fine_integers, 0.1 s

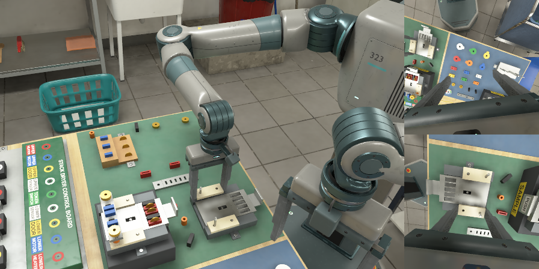R 528 -251 50, 0 0 -100, 89 -45 0, 79. L 682 93 294, 0 0 -100, 0 100 0, 128. Base. Camera 1069 154 845, -58 -48 -66, -67 74 5
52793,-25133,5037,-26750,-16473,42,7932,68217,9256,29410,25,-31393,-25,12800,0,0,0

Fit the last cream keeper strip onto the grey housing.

52804,-25163,4327,-26752,-16475,39,6925,68248,9251,29387,25,-31397,-15,12800,10,2,0
